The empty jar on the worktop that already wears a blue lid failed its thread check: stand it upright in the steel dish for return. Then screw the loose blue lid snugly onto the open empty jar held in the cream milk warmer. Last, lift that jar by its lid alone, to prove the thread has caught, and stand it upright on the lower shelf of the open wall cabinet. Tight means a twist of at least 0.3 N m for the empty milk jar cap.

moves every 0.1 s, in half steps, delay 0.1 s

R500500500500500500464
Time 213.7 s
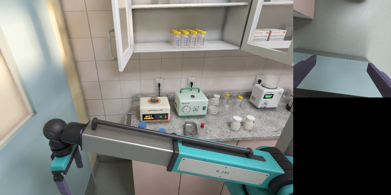C528 R421660352500600500505500400128e445596351

R503500507500498500500
R509502518500492500500
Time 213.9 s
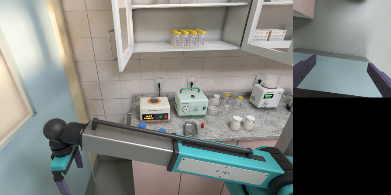C528 R421660352500600500505500400128e445596351

R518504538500484500500
R531506560500474500500
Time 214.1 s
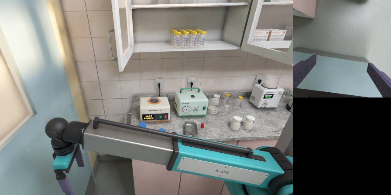C528 R422661354500600500509500400120e446596352

R540508578500468500500
R546510587500462500500
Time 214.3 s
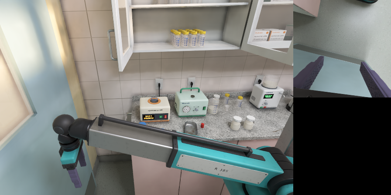C528 R426661361500600500519500402092e449597358

R546510591500462500500
R547510593500462500500
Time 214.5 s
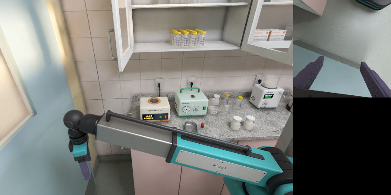C528 R430662371500600500533500406092e453598365

R547510593502462499500
R547510593502460499500
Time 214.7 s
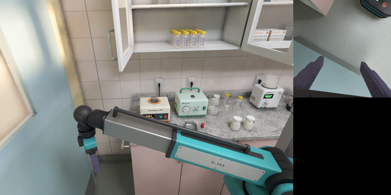C528 R435663380499600499545499411092e458599374

R546510591502460499500
R546510591500462500500
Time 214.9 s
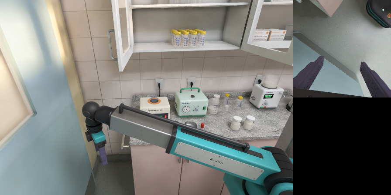C528 R440664390500600500558500418092e463600382

R548510590502462499500
R548508590502462499500
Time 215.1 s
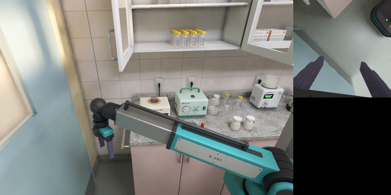C528 R445666399500600499568500427092e467601390

R546508591502460499500
R546510591500460500500
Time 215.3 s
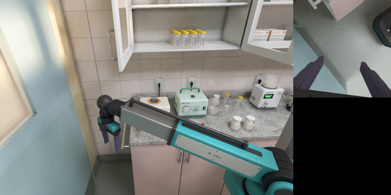C528 R450666409500600500578500437092e471601398

R547510593500462500500
R547510593502462499500
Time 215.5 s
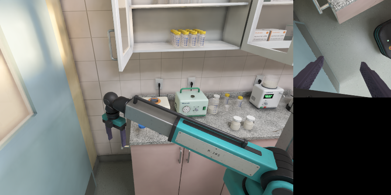C528 R454668418500600499586500449092e476602406

R546508591502462499500
R546508591502460499500
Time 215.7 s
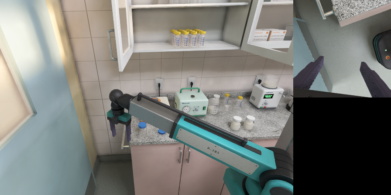C528 R459669428500600500592500461092e480603415

R546510591500460500500
R546510591500462500500
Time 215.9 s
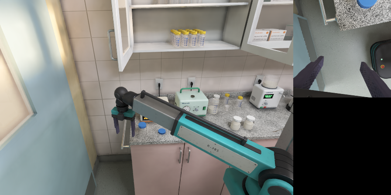C528 R464669437500600500597500475092e484604423

R546510591502462499500
R547510593502462499500
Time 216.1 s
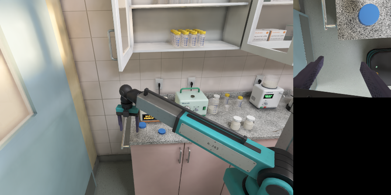C528 R469670447500600499599500488092e488605431

R549510592502460499500
R548510590500460500500
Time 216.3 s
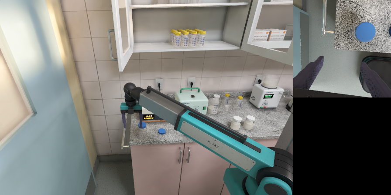C528 R474672456500600500600500502092e492606439

R544508587500462500500
R542508582500466500500
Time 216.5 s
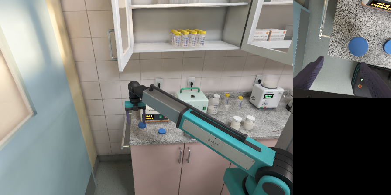C528 R479673466500600499599500516092e496607448

R534506566502472499500
R523504547502480499500
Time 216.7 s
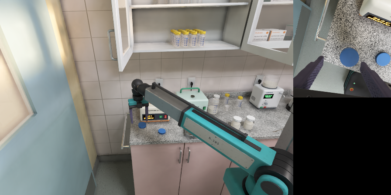C528 R483673474500600499596500528092e499607456

R512502525502490499500
R504502509
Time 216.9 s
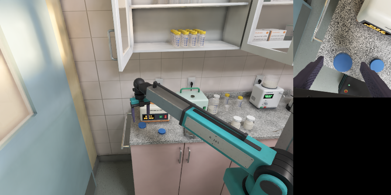C528 R485674478500600500594500534092e501608460

hold
hold
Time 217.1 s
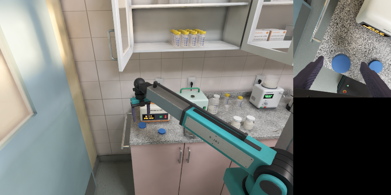C528 R485674479500600500594500534092e502608461

hold
R502510495
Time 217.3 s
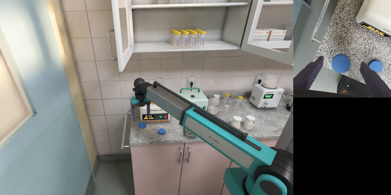C528 R485674479501600500594500534092e502608461

R503526488
R505548482
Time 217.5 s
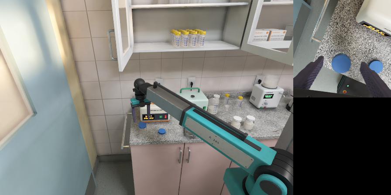C528 R485675478501600500594500534092e502608461

R507564481
R506574488
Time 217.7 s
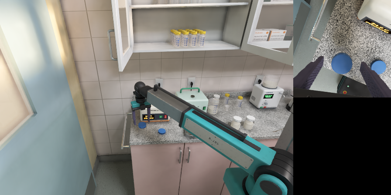C528 R486681476501600500594499534092e503613459

R502574495
R500560500
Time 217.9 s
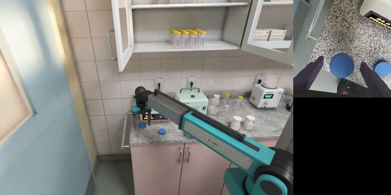C528 R486689475501600500594499534092e503619457

R500540500
R500520500
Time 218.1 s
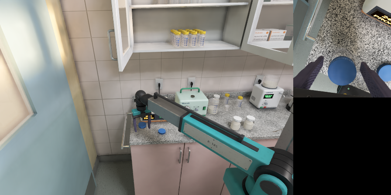C528 R486695475501600500594499534092e503625457

hold
hold
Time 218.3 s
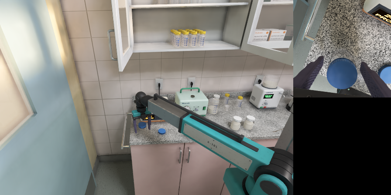C528 R486696475501600500594499534092e503627457

R500498500500498500492
hold
hold
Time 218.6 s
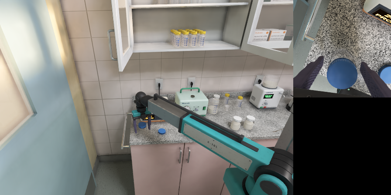C528 R486696475501600500594499535092e503627457

hold
hold
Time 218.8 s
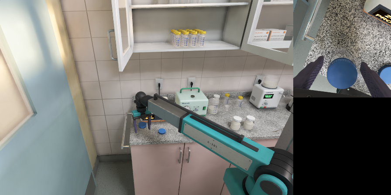C528 R486696475501600500594499535092e504627457

R500500500500500500492
hold
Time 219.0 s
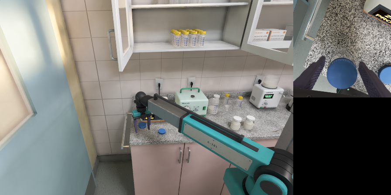C528 R486696475501600500594499535084e504627457

R500500500500500500492
hold
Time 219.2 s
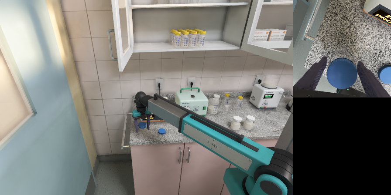C528 R486696475501600500594499535076e504627457

R500500500500500500492
hold
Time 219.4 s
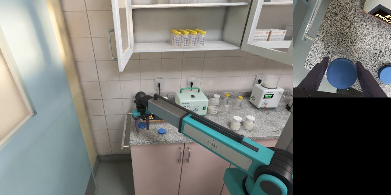C528 R487696475501600500594499535068e504627457

R500500500500500500492
hold
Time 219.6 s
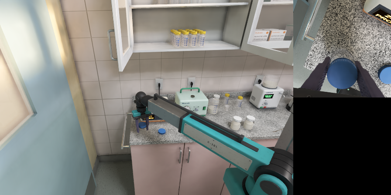C528 R486696475500600500594500535060e504627457

hold
hold
hold
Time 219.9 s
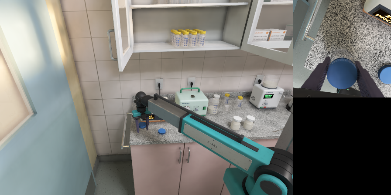C528 R486696475500600500594500535060e504627457

R498488501
R500472500
R502446499
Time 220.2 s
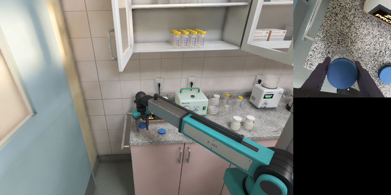C528 R486696475500600500594500535060e504627457

R513428500500502500500
R544434503500506500500
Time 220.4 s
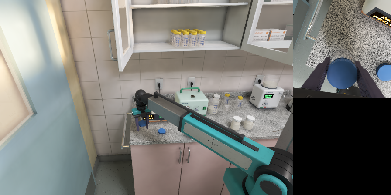C528 R487691475500600500594500535060e504622457

R579454506500510500500
R599478508500512500500
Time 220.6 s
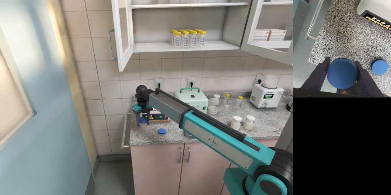C528 R490683475500600500594500533060e507616457

R606496509500514500500
R606504509500514500500
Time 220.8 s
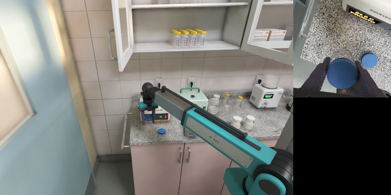C528 R500681476500600500596500529060e516614457

R607504510500512500500
R607502510499512498500
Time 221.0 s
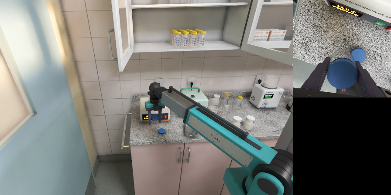C528 R511681477500600500597500524060e527614458

R607502510499514498500
R606504509499514498500
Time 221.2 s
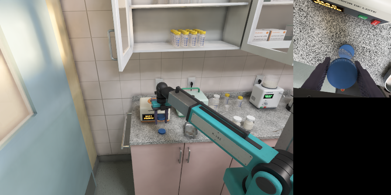C528 R523681478499600500598501520060e537615458

R608504508500512500500
R608504508502512499500
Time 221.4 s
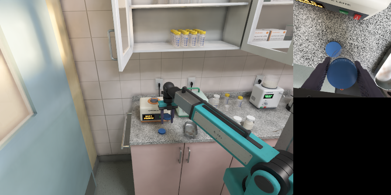C528 R534682479500600500599501515060e547615458

R606502509501514497500
R606502509499514498500
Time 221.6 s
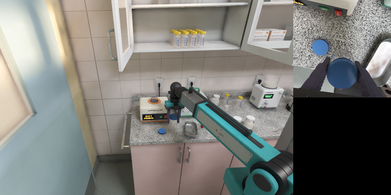C528 R545682480499600500599501511060e557616458

R605502509499512498500
R599504508499512498500
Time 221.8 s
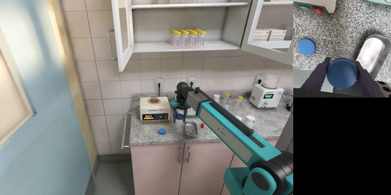C528 R556683481500600500600500506060e566616459

R588502507501510497500
R564502504502508499500
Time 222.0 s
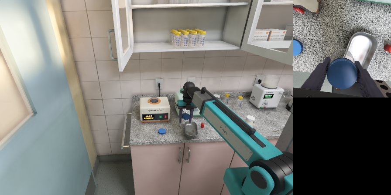C528 R566683482500600500600500501060e575617459

R539500503
R519500502499502498500
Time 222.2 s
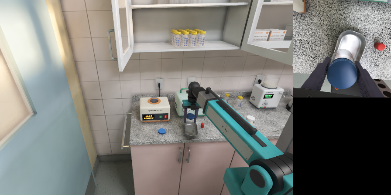C528 R574683483500600500600500498060e581617459

hold
hold
